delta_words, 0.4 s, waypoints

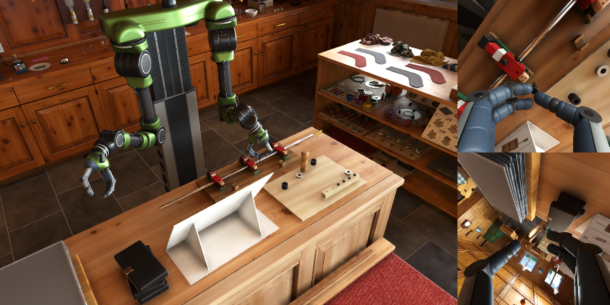R -509 821 947, 16 55 -82, 61 60 52, 41, tips 0 -30 145, 12 29 147, -12 29 147. L 85 985 1333, 2 100 -2, 96 -2 -26, 1, tips 0 9 129, 12 -11 131, -12 -7 130. Base. Camera 1967, -3 58 81, 100 6 0

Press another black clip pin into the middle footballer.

R right 0t500500501i500500501m500500501 L left 33 down 5 away 17 tipaway 1 tipleft 1 close 1t500498499i500503499m500500500 B500500500
